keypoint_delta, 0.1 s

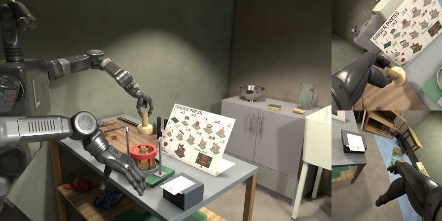R -126 444 703, 0 100 0, 100 0 -4, 96, tips 15 -12 123, 21 106 124, 4 106 125, -13 107 122, -28 104 102. L -105 416 1344, 0 100 0, -85 0 -52, 24, tips 15 -26 124, 24 -64 125, 5 -66 125, -10 -41 57, -22 -41 52. Base. Camera 1434, 0 28 96, 100 -1 0

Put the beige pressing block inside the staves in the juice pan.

R500500500501501500501501500t500500500 L503475436512500507487500492t503473491i498513496m500513495r500500500l500500499 B500500500
